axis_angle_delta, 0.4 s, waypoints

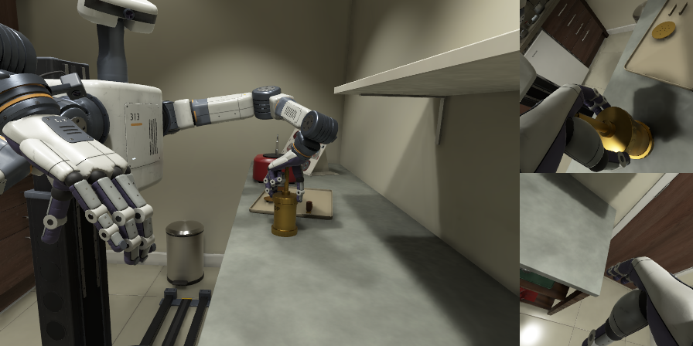R 342 -470 1000, 0 0 -100, 100 0 0, 96, tips 15 -12 123, 21 106 124, 4 106 125, -13 107 122, -28 104 102. L 481 128 911, 0 0 -100, 88 -48 0, 68, tips 20 -3 124, 23 -86 125, 5 -85 125, -10 -43 56, -22 -42 51. Base. Camera 582 -774 1147, -19 96 -19, 98 20 3

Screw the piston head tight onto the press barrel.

right position: 0.1 0.1 0.0; rotation: -0.25 0.97 0.05 0.1
left position: 0.1 0.0 0.6; rotation: 0.35 0.32 -0.88 0.8; gripper: 8.6; thumb: -0.1 1.1 0.0; index: 0.0 -1.2 0.0; middle: 0.0 -1.3 0.0; ring: 0.0 0.1 0.2; little: 0.0 0.1 0.1
base: 0.0 0.0 0.0
